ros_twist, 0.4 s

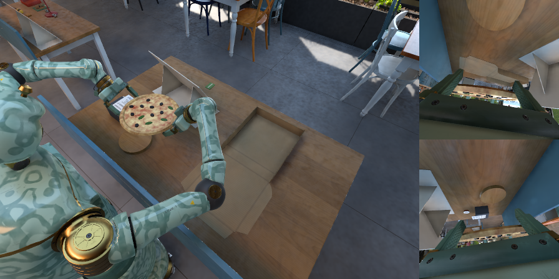R 527 -18 241, -18 67 -72, -97 -26 0, 110. L 473 195 244, 17 -68 -72, 97 25 0, 110. Base. Camera 168 -508 924, 46 38 -80, 64 -77 0

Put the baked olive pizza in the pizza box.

right_twist: {linear: {x: -0.005, y: -0.136, z: 0.069}, angular: {x: 0.01, y: 0.00, z: -0.38}}
right_gripper: {position: 0.110}
left_twist: {linear: {x: 0.074, y: -0.126, z: 0.071}, angular: {x: 0.01, y: -0.01, z: -0.38}}
left_gripper: {position: 0.110}
cmd_vel: {linear: {x: 0.000, y: 0.000}, angular: {z: 0.000}}
